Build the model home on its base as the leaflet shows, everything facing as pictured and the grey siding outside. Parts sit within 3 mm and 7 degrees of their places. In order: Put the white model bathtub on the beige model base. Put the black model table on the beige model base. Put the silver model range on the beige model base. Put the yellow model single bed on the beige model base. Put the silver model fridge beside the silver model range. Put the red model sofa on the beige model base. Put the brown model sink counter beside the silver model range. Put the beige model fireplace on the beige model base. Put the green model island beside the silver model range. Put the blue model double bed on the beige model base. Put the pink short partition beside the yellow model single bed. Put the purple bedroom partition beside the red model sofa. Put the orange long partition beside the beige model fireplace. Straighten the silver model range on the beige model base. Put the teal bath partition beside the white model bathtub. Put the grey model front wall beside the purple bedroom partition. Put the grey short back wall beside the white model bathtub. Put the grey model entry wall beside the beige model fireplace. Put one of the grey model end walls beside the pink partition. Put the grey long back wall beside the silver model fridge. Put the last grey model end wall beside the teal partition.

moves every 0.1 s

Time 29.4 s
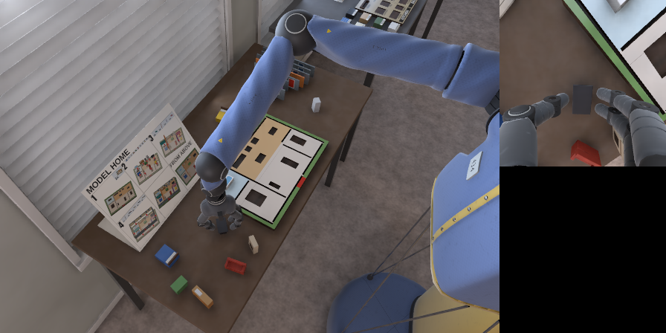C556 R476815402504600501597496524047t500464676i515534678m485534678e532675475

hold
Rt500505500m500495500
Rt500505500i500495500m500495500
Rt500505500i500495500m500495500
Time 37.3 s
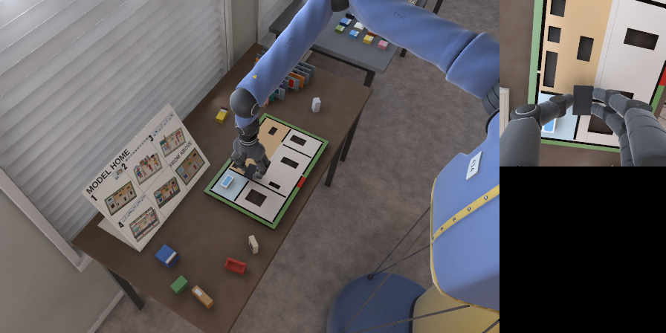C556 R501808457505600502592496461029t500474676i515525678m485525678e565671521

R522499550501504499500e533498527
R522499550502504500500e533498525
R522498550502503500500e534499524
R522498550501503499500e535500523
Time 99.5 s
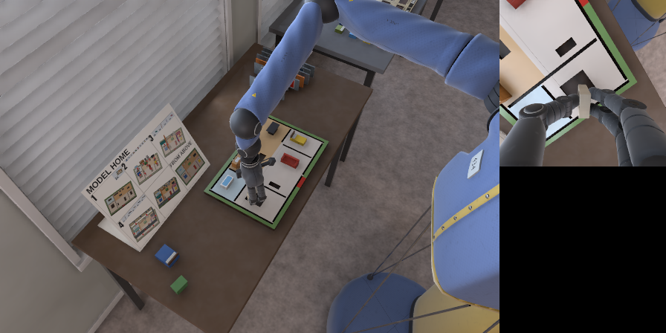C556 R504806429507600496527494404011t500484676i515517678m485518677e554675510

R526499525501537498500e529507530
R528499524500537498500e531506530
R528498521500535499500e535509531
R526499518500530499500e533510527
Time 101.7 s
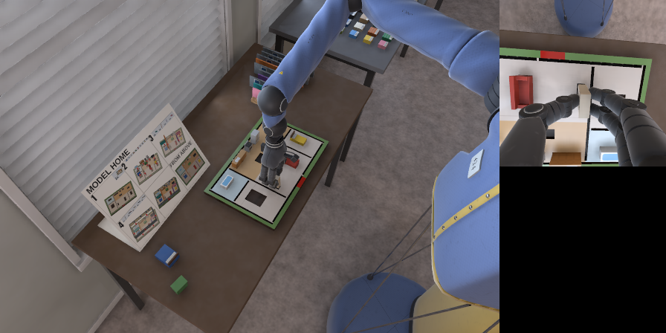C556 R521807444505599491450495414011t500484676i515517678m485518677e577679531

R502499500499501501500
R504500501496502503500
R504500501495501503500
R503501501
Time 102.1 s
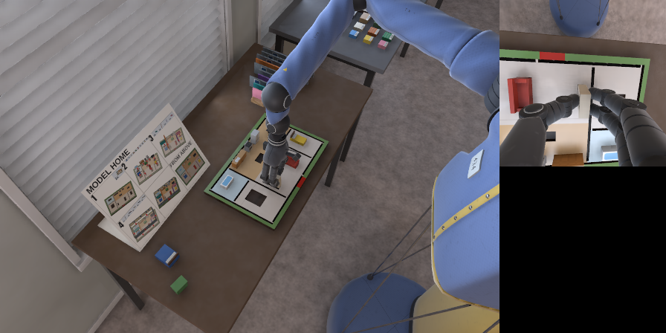C556 R522807445502599486449489415011t500484676i515517678m485518677e582681535

R501502499500500501500
R499503498
R499503499
R499503500500500501500
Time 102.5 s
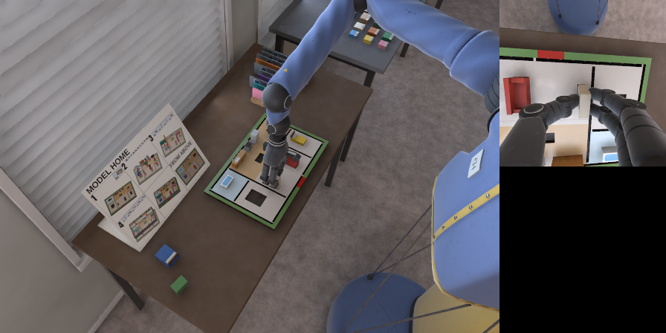C556 R522809445501599486449489415011t500484676i515517678m485518677e582682535

R500503499501500503500
R503502498503500505500
R503501497504500506500
R502501497
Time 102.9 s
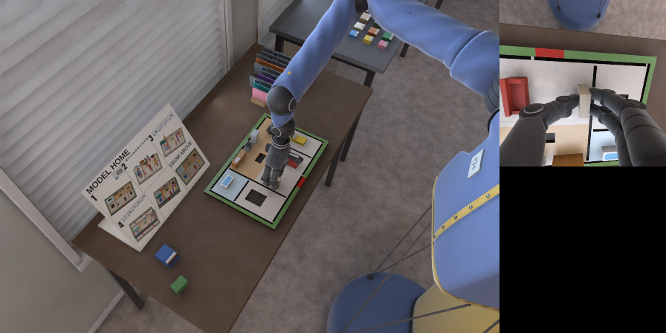C556 R522810445495599489450488414011t500484676i515517677m485518677e583683535

R502501498
hold
hold
R501498499t500520490i500483493m500484493
Rt500508497i500493498m500494498
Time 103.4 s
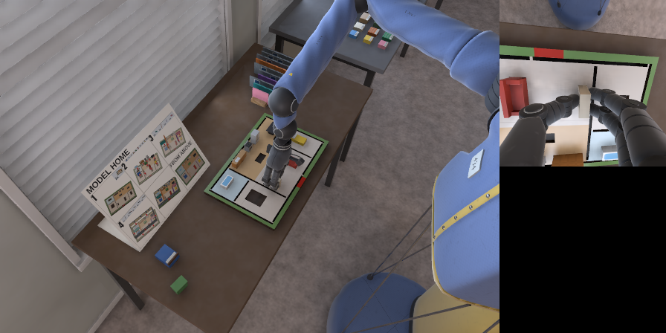C556 R522811445494599490450488414011t500484676i515517678m485518677e584683536

Rt500499500i500501500m500501500
Rt500498500i500502500m500502500
Rt500497500i500503500m500503500
Rt500497500i500504500m500504500
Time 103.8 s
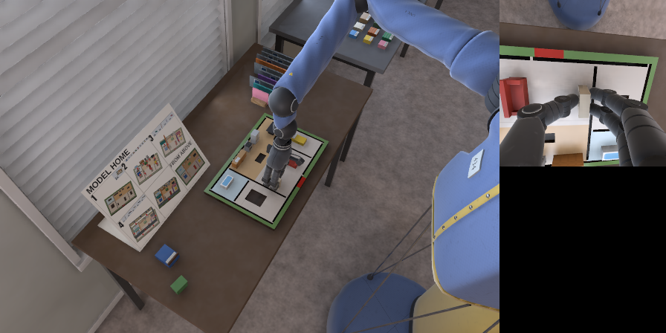C556 R522811445494599490450488414016t500481676i515520678m485520678e584683536

Rt500487500i500511500m500511500
Rt500487500i500511500
hold
hold
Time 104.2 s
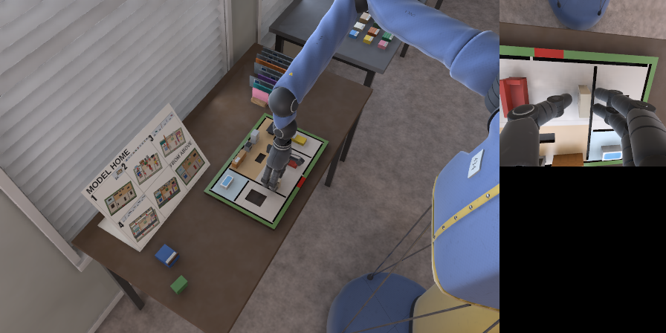C556 R522811445494599490450488414039t500469677i515530678m485530678e584683536

R500498498m500502500
R500496498
R501492499
R501487499
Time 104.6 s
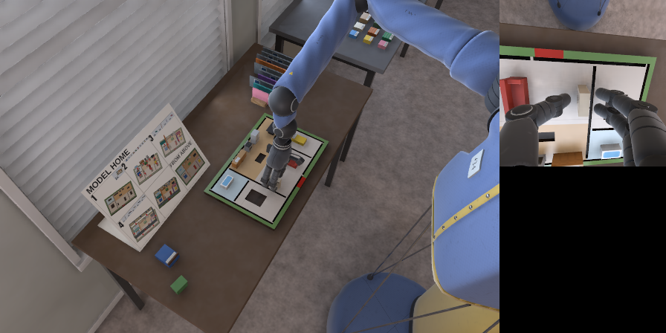C556 R522809445494599490450488414042t500467676i515532678m485532678e584683536

R500478499e502487502
R499470497e500481501
R490467486501495500500
R478470472502489499500
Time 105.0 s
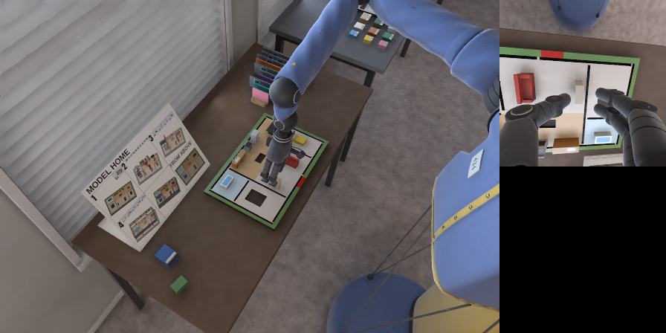C556 R521798442494599490453488413042t500467676i515532678m485532678e582675535

R467479461502484498500
R461489454502481499500e449490460
R460495452502480499500
R461497452502480500500
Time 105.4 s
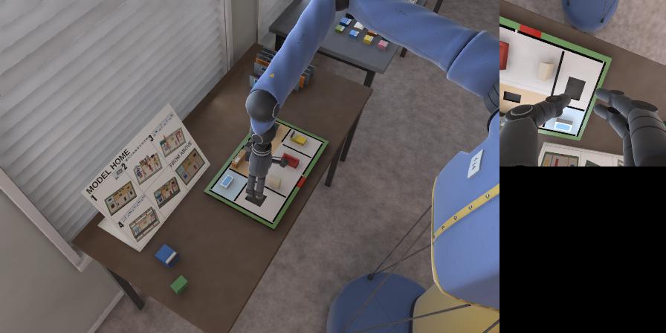C556 R505792424499600492478492403042t500467676i515532678m485532678e560671517

R462499452502480500500
R462499453503480500500e456494446
R461499453503480501500e460494445
R460498452502481501500e465496445
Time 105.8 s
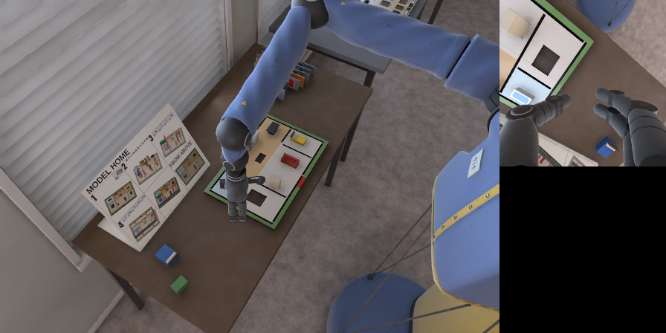C556 R488792403501600495509495401042t500467676i515532678m485532678e541669492

R461498452502481501500e468498443
R461497452502480502500e471496441
R461499452502480502500e474496439
R461501453502480502500e477499436
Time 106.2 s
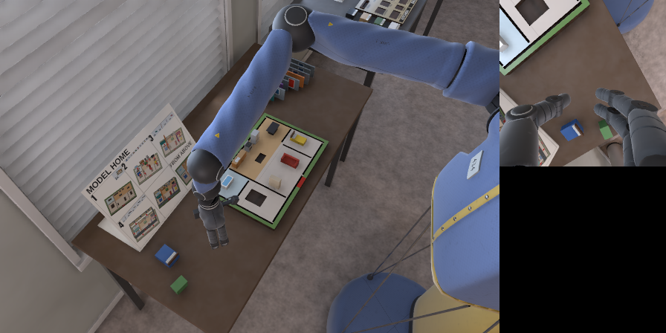C556 R470792381502600498539498408042t500467676i515532678m485532678e528666464

R461502453502480502500e480501434
R461504453502481502500e483503433
R463510454502481503500e487509432
R466514458502483503500e491514434
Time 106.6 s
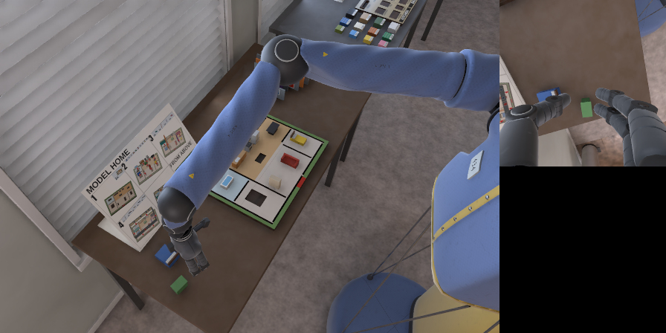C556 R453795360500600501565501424042t500467676i515532678m485532678e521667434

R474519468501487502500e494519446
R483523480501491502500e498522461
R492522491e500520478
R499517498500499502500e501515493
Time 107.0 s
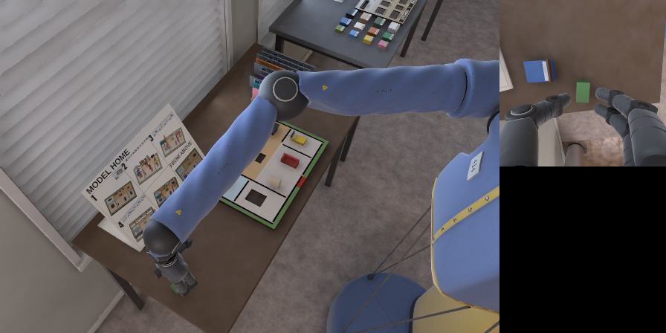C556 R445804349499600503575502434042t500467676i515532678m485532678e521675415

R501509502e500509499
R502503501
hold
hold
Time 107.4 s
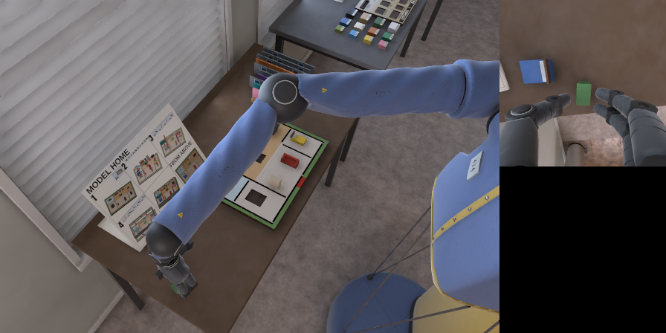C556 R445807350498600503575503434042t500467676i515532678m485532678e521676415

hold
hold
hold
R502499501
hold
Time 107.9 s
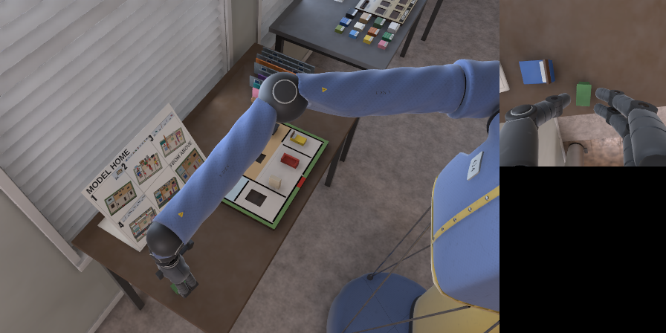C556 R445807350498600503575503434042t500467676i515532678m485532678e521676416

hold
hold
R502505499
R502511498499499500500
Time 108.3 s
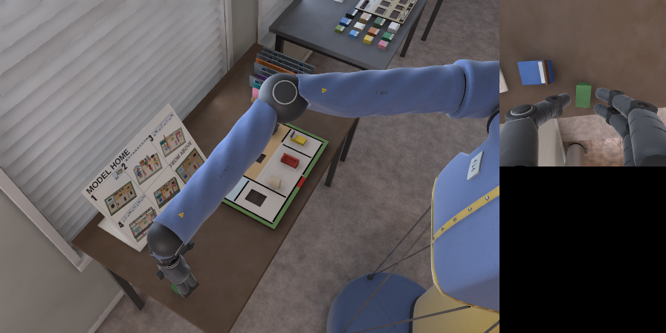C556 R446809350498600502575503434042t500467676i515532678m485532678e521677416

R502516498
R501517500
R501514500
R501510500
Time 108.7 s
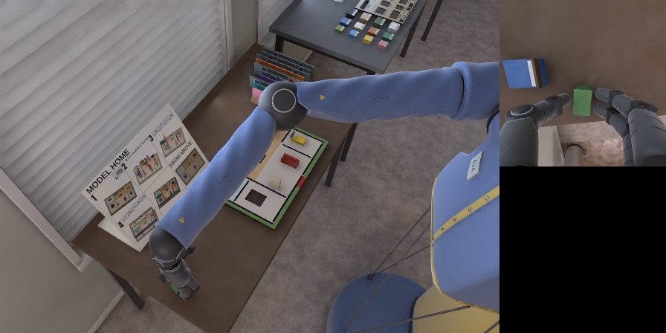C556 R445816350498600501576502435042t500467676i515532678m485532678e521682415

R501505499
hold
R501499500
hold
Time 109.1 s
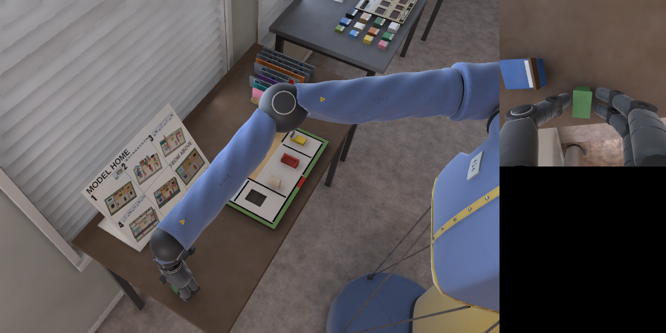C556 R445817350498600502576502435042t500467676i515532678m485532678e521684415

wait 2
Rt500505500i500495500m500496500
hold
Rm500496500
Rt500505500i500495500m500496500
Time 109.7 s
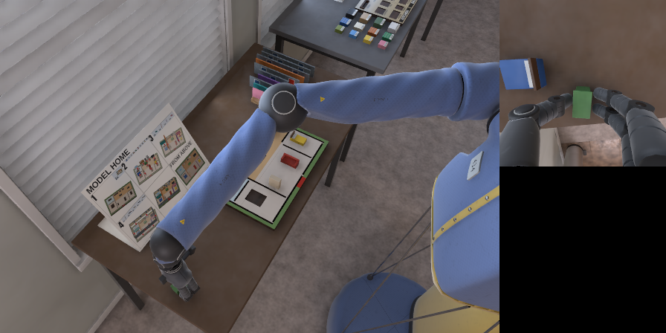C556 R445817350498600501576502435034t500472676i515527678m485528678e521684415

Rt500505500i500495500m500496500
Ri500495500m500496500
Rt500505500i500495500m500496500
Rt500505500i500495500m500496500
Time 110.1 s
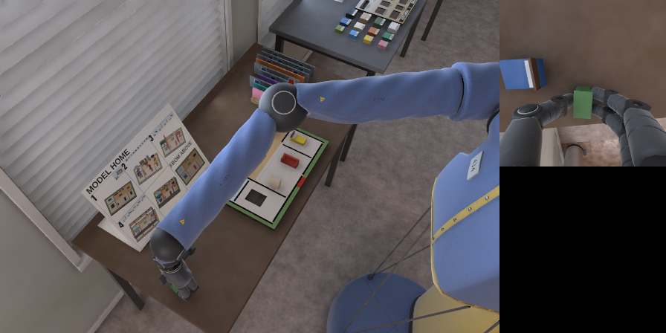C556 R445817350498600501576502435025t500476677i515523678m485524678e521684415

Rt500499500i500501500m500496500
Rt500505498i500496498m500497499
Rt500516493i500488495m500490496
Rt500526488i500480492m500483493
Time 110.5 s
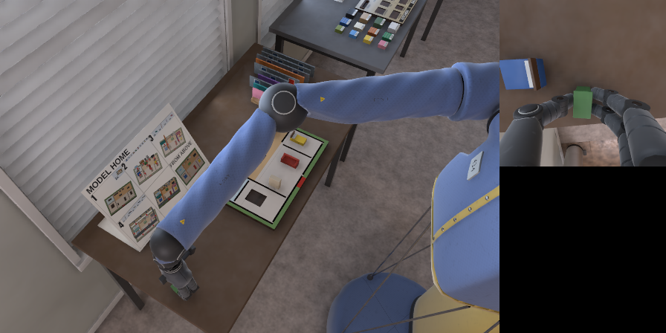C556 R445817350498600501576502435022t500478676i515522678m485522678e521684415

R502496501t500527488i500478492m500480493
R505492505m500480493
R509489514
R514489524501499500500
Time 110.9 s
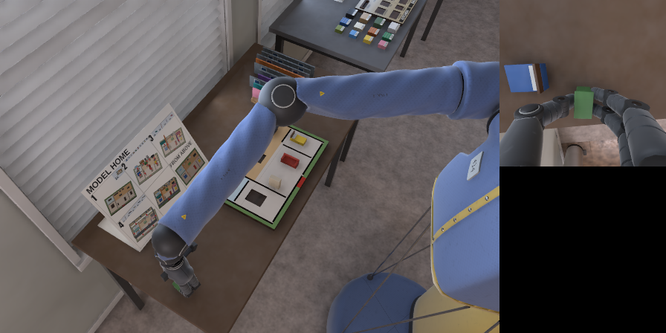C556 R447815353498600502576503435020t500480675i515522678m485522677e521681420

R519490534e502485537
R524490542500498499500
R527491549500498498500
R529494552501498498500
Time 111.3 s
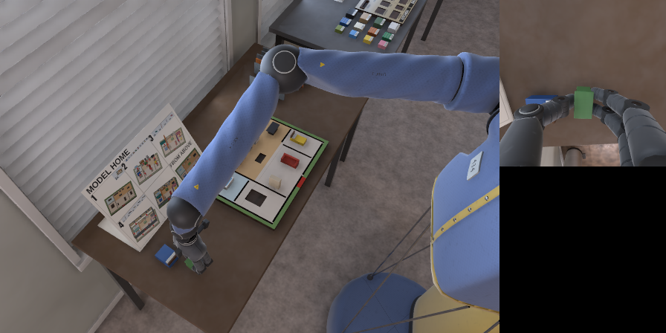C556 R456811371498600503577503437020t500480675i515521678m485522677e522673441

R529495552501498499500
R529496551501497499500e514490549
R529497552501497498500e515489545
R529497551501498498500e517490545
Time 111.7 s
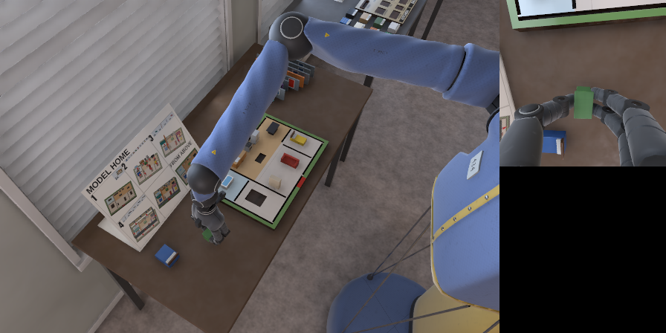C556 R468810395498600504580504440020t500480675i515521678m485522677e528667465

R529498551501498498500e519493545
R529499551501498498500e521493544
R529499552501498499500
R529499551501498499500
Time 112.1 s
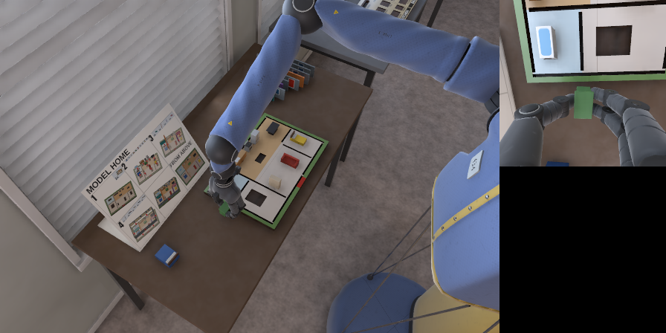C556 R481810419499600505582503443020t500480675i515521678m485522678e538664486

R529498551501498499500e525494539
R529498551502497498500e526491537
R528498550e528494537
R529499551501498499500e529496535
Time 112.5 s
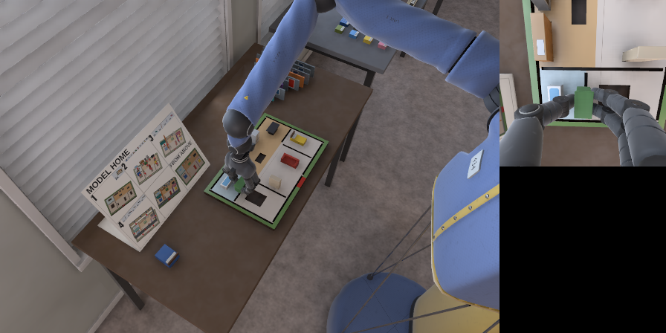C556 R493810442500600506584503446020t500480675i515522678m485522678e550660504

R529498551501498499500e532495536
R529498549501498499500e531496532
R525499544501498499500e532504532
R521499536501498499500e533518532
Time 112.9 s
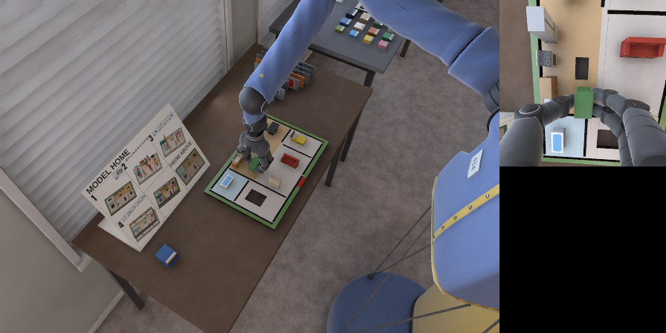C556 R504810465501600507586503449020t500480675i515522678m485522678e564658520

R516499527e530524528
R511501518e524524521
R506500509501499500500e513520511
R503500503e507516506
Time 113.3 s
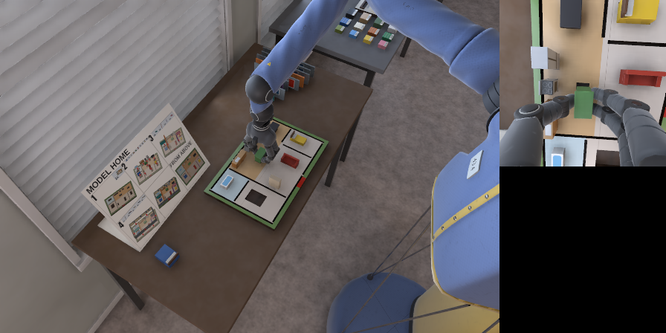C556 R509810474501600508587503450020t500480675i515522678m485522678e575667530

R500498499501500500500t500524489m500479491e503509503
R501500498e501507501
R500498499
hold
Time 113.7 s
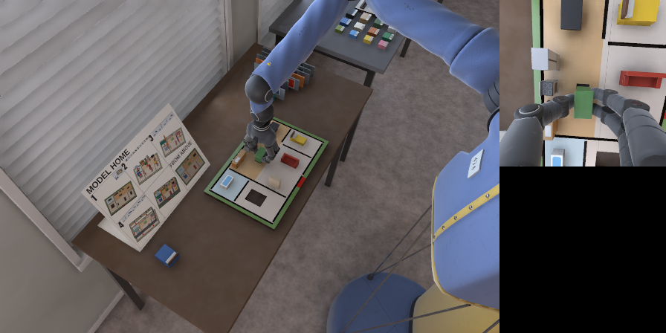C556 R509811474501600508587503450020t500480675i515521678m485522677e576669531

hold
hold
hold
hold
R500498498
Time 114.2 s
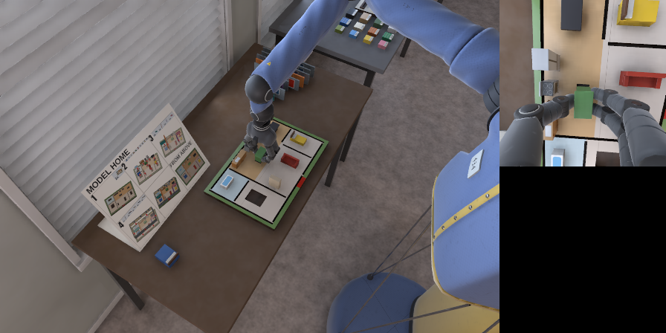C556 R509810474501600509587503450020t500480675i515521678m485522677e576669531

hold
R500498498
hold
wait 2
R501499500500501499500
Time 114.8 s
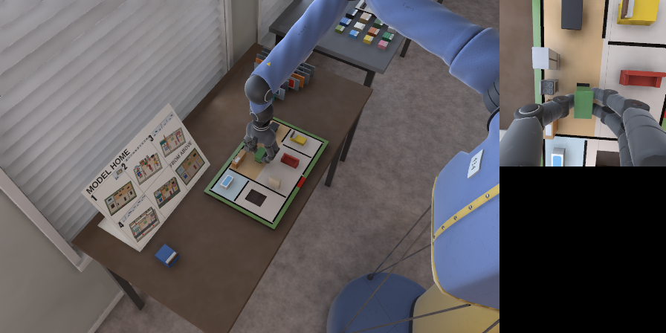C556 R509810474501600509587503450020t500480675i515521678m485522677e576669530

R501500502499502498500
R501501504498502497500
R501501503
R501502500
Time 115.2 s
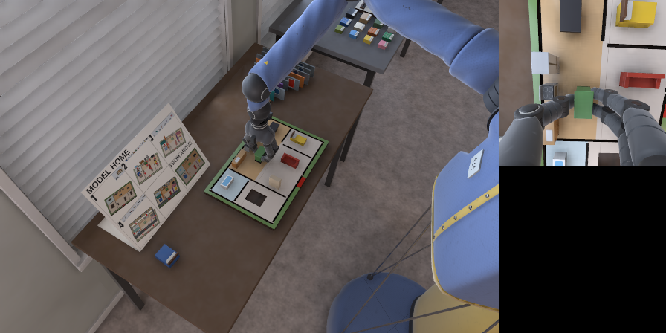C556 R509811476505600507585499448020t500480675i515521678m485522677e576670530

R501503498
R500503498
R499503497
R499502497499500501500
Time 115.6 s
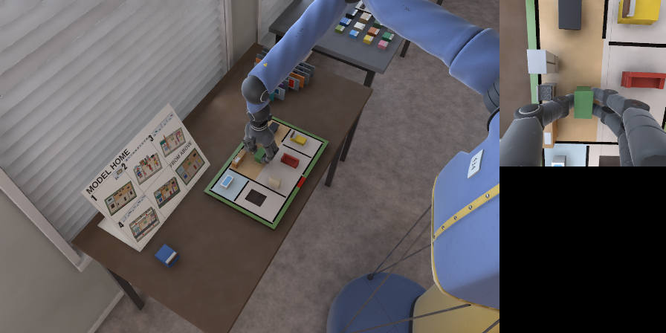C556 R509813475505600507585499448020t500480675i515521678m485522677e575671530

R500502498496500502500
R501502500494500504500
R502501501495500504500
hold
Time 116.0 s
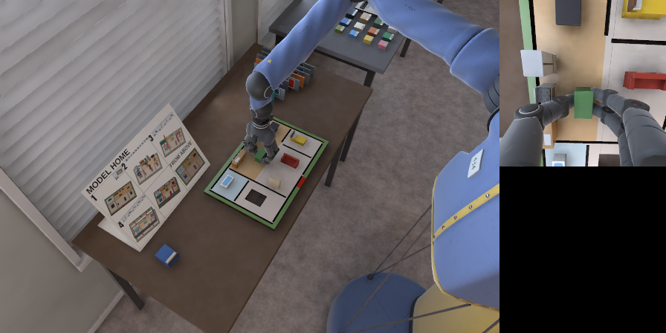C556 R509814475501600500585499448020t500479675i515521678m485522677e580673534

hold
R500497498t500520492i500481493m500482493
Rt500509497i500492497m500492497
Rt500499500i500501500m500501500
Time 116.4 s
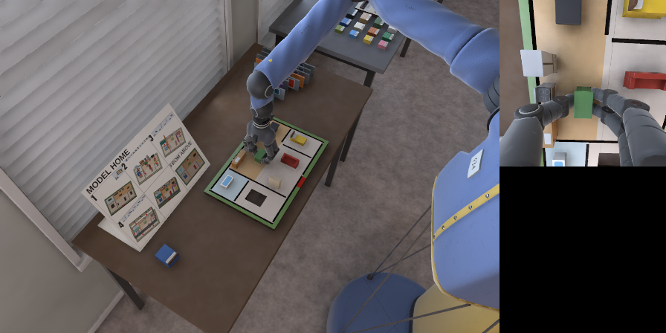C556 R509814475501600500585499448020t500479676i515521678m485522677e581673534

Rt500498500i500502500m500502500
R501498499t500497500i500503500m500503500
Rt500497500i500504500m500503500
Rt500489500i500510500m500510500
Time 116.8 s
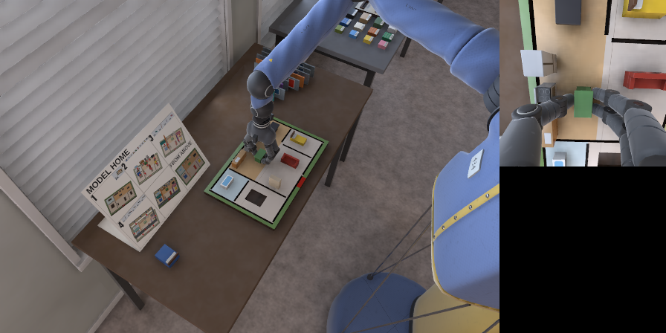C556 R509814475500600500585499448027t500475676i515525678m485525678e581673535

Rt500482500i500517500m500517500
R501498499t500484500i500515500
R501496499t500489500m500509500
R500493499t500492500
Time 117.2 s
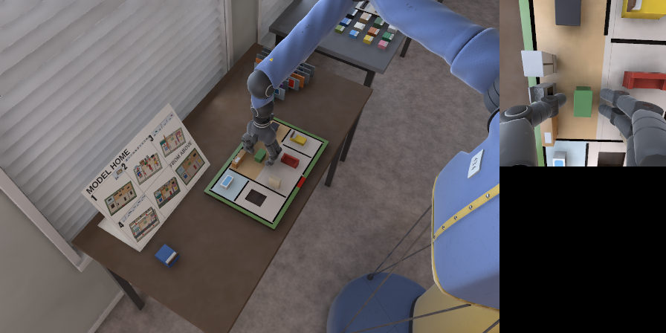C556 R509814475500600500585500448060t500459676i515541678m485541678e582673535

R500487499t500497500
R501477499
R499470496500499500500t500501500e502483501
R488472484500494500500
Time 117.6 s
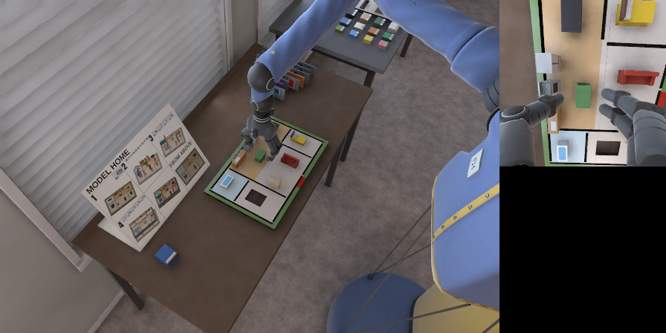C556 R509805475500600499586500449063t500456676i515542678m485541678e583668536

R476478470500487499500
R468488458500482499500
R462495453500480500500e455497464
R462498452500479500500e453497458
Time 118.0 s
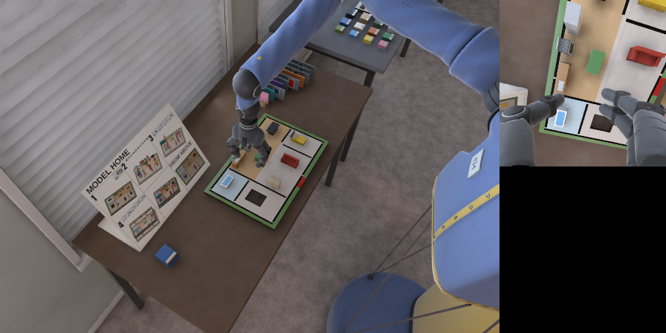C556 R496799459501600499596499471063t500456676i515542678m485541678e567664523

R462497452500479500500
R463497452500480500500
R464498452500480500500
R463499451500479501500e462499451
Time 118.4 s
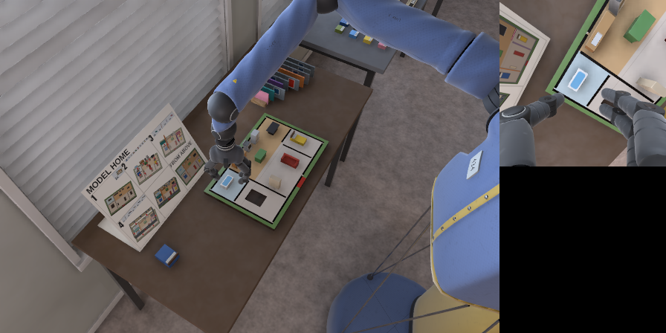C556 R479799437502600500600498503063t500456676i515542678m485541678e549663503

R462499452500479501500
R462498452500479501500
R463498452500479501500
R463498452500480501500
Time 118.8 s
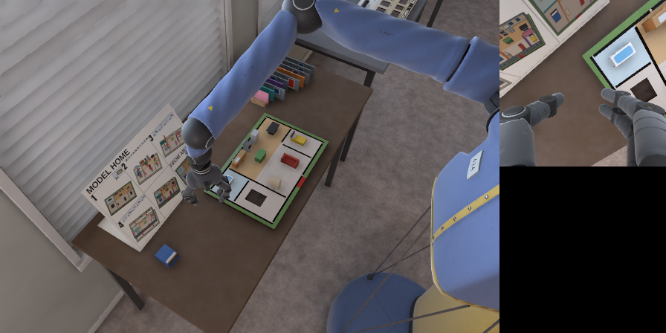C556 R462799415503600500593498536063t500456676i515542678m485541678e534663478

R463499452500480501500
R462500452500479501500e476503435
R463501452501479501500
R464502453501480501500
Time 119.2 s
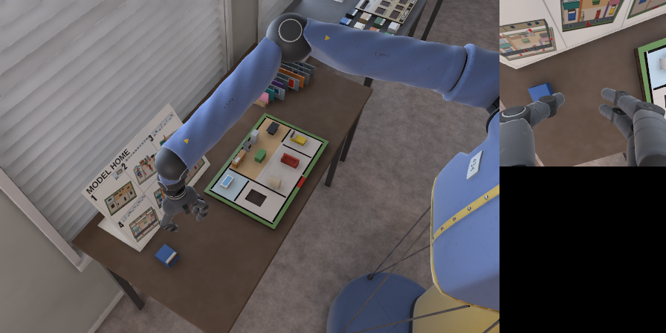C556 R446800394503600501577497563063t500456676i515542678m485541678e524664450

R466504455500481501500
R471506463500484501500e490525442
R477508471500487501500e495535453
R487511483500492501500e498533469
